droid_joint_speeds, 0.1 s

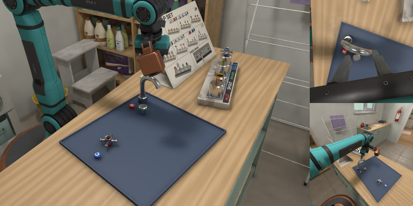R joints 26 -7 100 8 89 73, 541 -193 183, 3 15 -99, 99 -15 1, 47. Base. Camera 567 -1078 652, -2 82 -58, 100 2 -1

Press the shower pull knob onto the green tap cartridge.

[0.20, -0.03, 0.39, 0.02, -0.32, -0.08, 0.57, 0.000, 0.000, 0.00]
